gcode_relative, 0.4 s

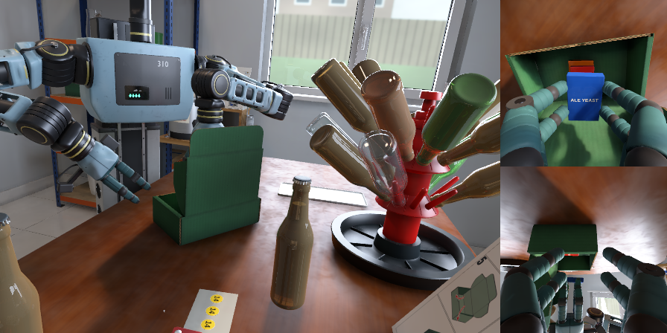R 390 -151 861, -1 71 -70, -100 -2 0, 46, tips 19 -31 131, 19 31 131, -19 31 131, -19 -31 131. L 424 22 874, 2 1 -100, 13 99 1, 40, tips 18 30 130, 19 -26 131, -19 -27 131, -19 29 131. Base. Camera 1085 -387 1136, -74 61 -29, 61 79 7

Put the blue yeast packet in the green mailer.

T1 G91 G1 X0.0 Y0.0 Z0.0 A0.0 B0.0 C0.0 S47.3
T2 G91 G1 X2.1 Y-0.1 Z-53.3 A0.0 B0.0 C0.0 S25.0
